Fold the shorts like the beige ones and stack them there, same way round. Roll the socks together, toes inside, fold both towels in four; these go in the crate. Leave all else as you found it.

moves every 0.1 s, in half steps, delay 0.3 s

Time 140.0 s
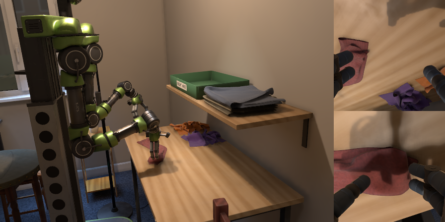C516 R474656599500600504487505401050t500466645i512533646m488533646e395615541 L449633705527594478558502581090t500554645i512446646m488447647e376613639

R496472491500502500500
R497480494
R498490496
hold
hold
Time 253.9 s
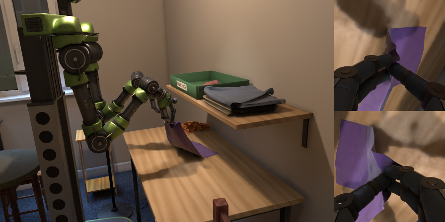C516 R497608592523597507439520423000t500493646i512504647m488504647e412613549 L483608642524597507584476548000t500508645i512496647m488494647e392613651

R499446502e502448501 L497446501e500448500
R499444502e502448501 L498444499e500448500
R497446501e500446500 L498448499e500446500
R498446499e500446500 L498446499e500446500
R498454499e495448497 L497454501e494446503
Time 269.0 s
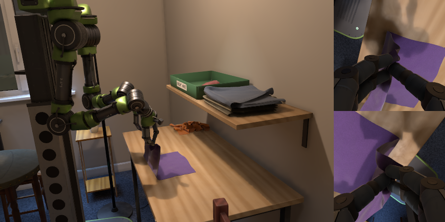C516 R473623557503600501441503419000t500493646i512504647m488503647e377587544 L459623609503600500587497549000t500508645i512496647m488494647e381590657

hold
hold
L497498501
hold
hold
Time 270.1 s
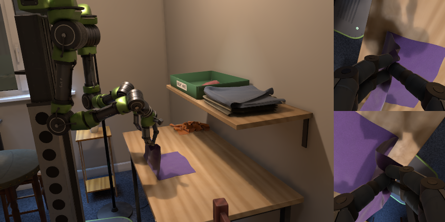C516 R473623557503600501441503419000t500493646i512504647m488503647e377587544 L458623609503600500587497549000t500508645i512496647m488494647e381590658

R531524511498500508500 L527526509498500508500
R533528510497500510500 L529530510497500510500
R533530510497500510500 L532532509497500510500
R533534510496500511500 L533536510496500511500
R535538511497500512500 L533538510496500511500
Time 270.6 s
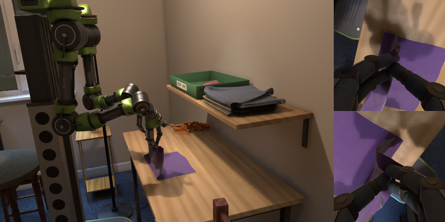C516 R478627559499600500441500419000t500493646i512504647m488503647e382588543 L463627610499600500587501549000t500508645i512496647m488494647e383590656

R537540512497500512500 L533540510496500514500
R536542509496500514500 L533542510496500514500
R533542510496500514500 L533542510496500514500
R532542509495500516500 L531542511496500514500
R529542510495500516500 L527542509496500514500
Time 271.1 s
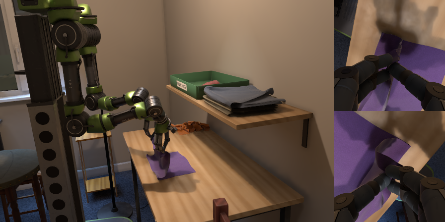C516 R485635561490599498441492420000t500493646i512504647m488503647e394590543 L470635612489599497586511549000t500508645i512496647m488494647e388590652

R527542509495500516500 L525540508495500516500
R524540507496500514500 L524538507495500513500
R521538508495500513500 L522536506495500513500
R519534507496500511500 L518534506496500511500
R515528506497500510500 L515528506497500510500
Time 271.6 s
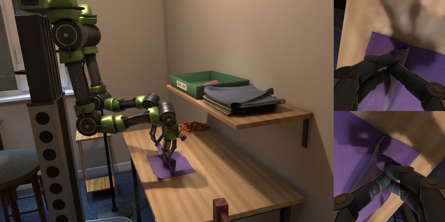C516 R492644563478597494443482420000t500493646i512504647m488503647e407590544 L476644614477597494584523549000t500508645i512496647m488494647e396589648

R510518503499500506500 L507520504
R503508502 L503508502
L499502502500500500500
hold
hold
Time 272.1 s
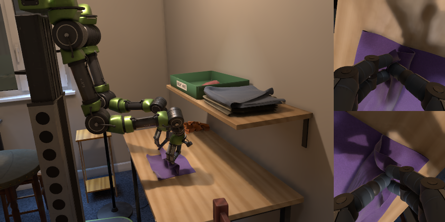C516 R496651564470595492444476421000t500493646i512504647m488503647e416589545 L480651615470595491582530548000t500508645i512496647m488494647e402588646

hold
Rt500511494i500492496m500492495 L500500500t500490495i500508496m500507496
R500500500t500496498i500507499m500507499 L500500500499500502500t500504499i500493499m500493499
R502500501499500502500t500479500i500521500m500524500 L502500501t500520500i500478500m500478500
R503500502t500474500i500527500m500529500 L503500502t500526501i500474500m500476501
R505500503t500477501i500524501m500524500 L505500503t500522501i500477500m500478501
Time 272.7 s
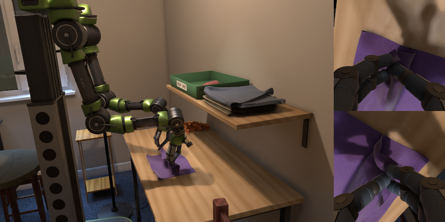C516 R496651564470595492444476420000t500493646i512504647m488503647e417589545 L480651615470595491582530548000t500508645i512496647m488494647e403588646

R505500503t500489500i500514500 L506498501m500488500
R508500502t500496500m500505500 L508498502
R510500503502500497500 L511500502502500497500
R513500505501500494500 L514500504
R516500505501500494500 L516502505501500494500
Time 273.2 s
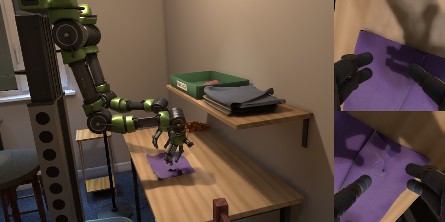C516 R497651564469595491445475421047t500467645i512531647m488531647e418588546 L481651615469595491582531548047t500533646i512469647m488469647e404588645

R519500507501500494500 L519500507501500494500
R521500508501500494500 L520500509501500494500
R523498509502500492500 L523500509502500492500
R524498507503500490500 L523498509503500490500
R525498508503500488500 L525498508503500488500
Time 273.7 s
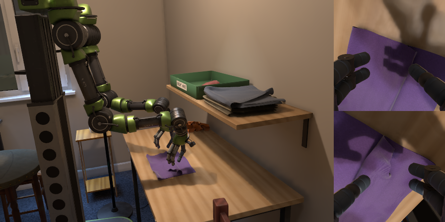C516 R500652565472596492444477420050t500466645i512533647m488533647e420588546 L484652616472596492583529548050t500534646i512467646m488467647e406588645

R527496509503500488500 L528496507504500486500
R529496510504500486500 L530496508504500486500
R532496509504500486500 L533496510504500486500
R535496511504500486500 L535496511504500486500
R536494509503500488500 L535496511503500488500
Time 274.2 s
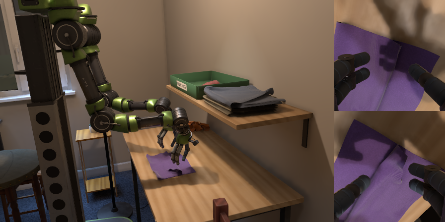C516 R506652566479598494443483420050t500466645i512533647m488533647e422588546 L490652618479598494585522548050t500534646i512467646m488467647e407587645

R525494508502500492500 L525496508503500490500
hold
R501498503501500498500
hold
hold
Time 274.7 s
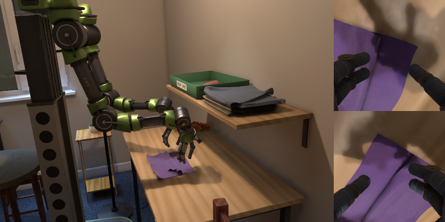C516 R514651569488599496441490420050t500466645i512533647m488533647e424587546 L498651620488599496586512549050t500534646i512467646m488467647e409587644

R490500501500504496500 L490500497500502496500
R482500503502510492500 L482500494501504494500
R472500504503516490500 L477500491502506489500
R469500505503518488500 L476500490503506488500
R467500504504520486500 L474502489504506486500
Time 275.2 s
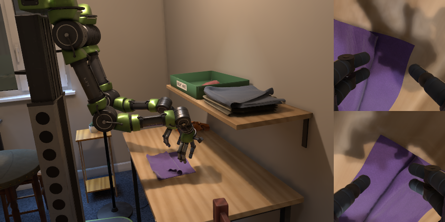C516 R514651569489599497441491420050t500466645i512533647m488533647e424587546 L498651620489599497587511549050t500534646i512467646m488467647e408587644

R467502504504520486500 L474506489504506486500
R466504503504522486500 L472508488505506484500
R467504501505522484500 L472508488505508484500
R467506501505524484500 L472510488505508484500
R466506499505524484500 L475510488505508484500
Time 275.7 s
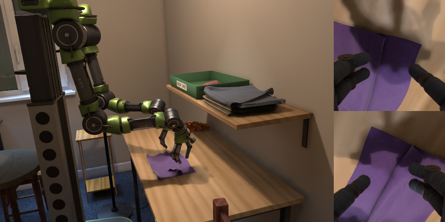C516 R508651570498600500430499428050t500466645i512533647m488533647e412589545 L494652618498600499589502545050t500534646i512467646m488467647e401589646

R467512497505524484500 L473516487505508484500
R466518494506522485500 L473520487505508484500
R469526494505522487500 L476526486504508486500
R471530495507520488500 L479528488503506488500
R480530498506516490500 L492524493503504490500
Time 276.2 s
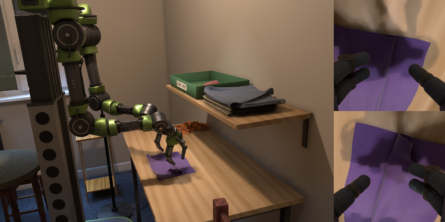C516 R501653570509600503419509442050t500466645i512533647m488533647e398590543 L489654615510599503591490540050t500534646i512467646m488467647e393590649

R495526501505512491500 L506520501
R513516505501508494500 L520512505502502497500
R527508509 L530506508
R533504510 L532500509
R536500509500500500500 L532498509
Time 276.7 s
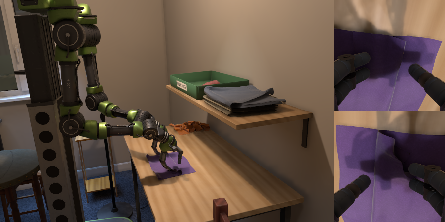C516 R497659569518598506413519454050t500466645i512533647m488533647e389589541 L486659613518598505592481536050t500534646i512467646m488467647e389590651

R533498510 L529498510
R532496509 L527498509
R530498508 L527498509
R532498509 L527498509
R529500510 L525498508
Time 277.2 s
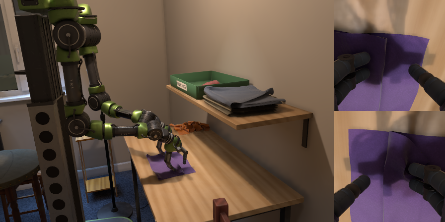C516 R504660571519598505413520455050t500466645i512533647m488533647e395590543 L493660615519598506592480535050t500534646i512467646m488467647e393590648

R529498510 L525498508
R525498508 L524500507
R525496508 L522500506
R521498508 L519498507
R519498507 L518498506
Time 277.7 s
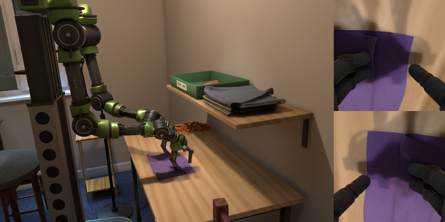C516 R511660573519598505413520455050t500466645i512533647m488533647e402590544 L499660617519598505592480535050t500534646i512467646m488467647e398589647

R513498505 L511498504
hold
hold
hold
R497486498 L494488499
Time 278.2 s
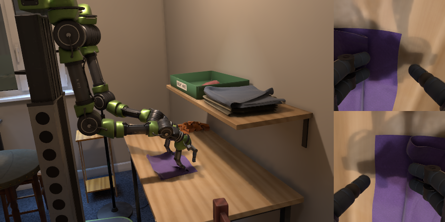C516 R516660574519598505413520455050t500466645i512533647m488533647e407590545 L503660618519598506592480535050t500534646i512467646m488467647e401589646

R494474499 L489478498
R490472497 L483476497
R485478498 L477480496
R477490496 L467490493
R468496495 L462496490
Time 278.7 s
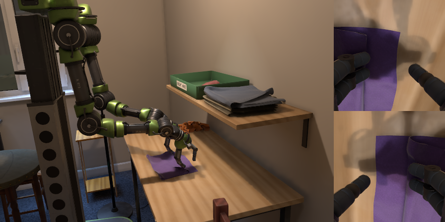C516 R516658574519598505413520455050t500466645i512533647m488533647e407590545 L503658618519598505592480535050t500534646i512467646m488467647e400589646

R459500495 L456502488
R456502493 L453504489
R464504495 L461504491
R474506497 L472506493
R485514498 L486512496
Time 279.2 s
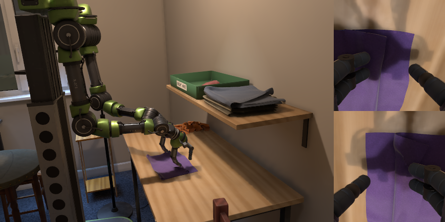C516 R510656573519598505413520455050t500466645i512533647m488533647e401590544 L496657616519598506592480535050t500534646i512467646m488467647e395589648

R493520500 L494518499
R497520501 L497518501
R502514501 L500514500
R508506502 L506506501
R514502504 L514502504
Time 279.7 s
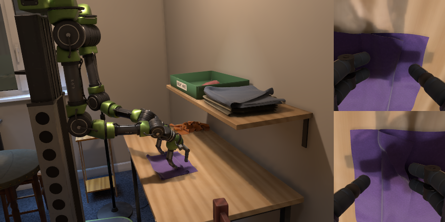C516 R505659572519598505413520455050t500466645i512533647m488533647e397590543 L491659614519598506592480535050t500534646i512467646m488467647e392590649

R521500508 L524500507
R529500510 L529500510
R535498511 L535498511
R540498511 L537498512
R541498512 L540498511
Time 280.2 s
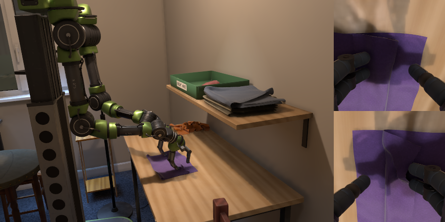C516 R508660573519598505413520455050t500466645i512533647m488533647e399590543 L494661615519598505592480535050t500534646i512467646m488467647e394590648

R540498511 L540500511
R537498512 L538498510
R533498510 L535498511
R532498509 L532498509
R530498508 L531498511
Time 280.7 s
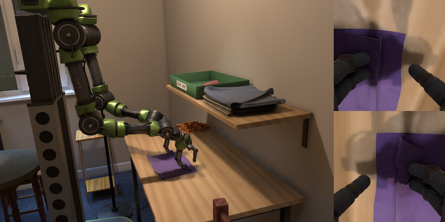C516 R517661576519598505413520455050t500466645i512533647m488533647e408590545 L503661618519598505592480535050t500534646i512467646m488467647e400589646

R530498508 L532498509
R530498508 L530498508
R529498510 L529498510
R529498510 L529498510
R527498509 L532498509
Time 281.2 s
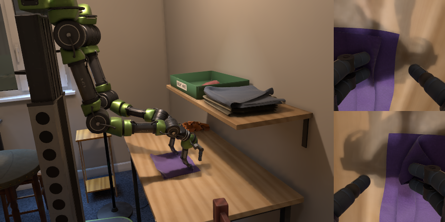C516 R524661578519598505413520455050t500466645i512533647m488533647e416589547 L510661620519598505592480535050t500534646i512467646m488467647e406587644

R525498508 L530498508
R516498505
R508498502
L502498501
hold
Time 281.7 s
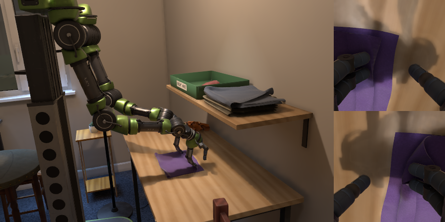C516 R531661579519598505413520455050t500466645i512533647m488533647e422587549 L517661622519598506592480535050t500534646i512467646m488467647e412586643

hold
hold
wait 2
L498500499
hold
hold
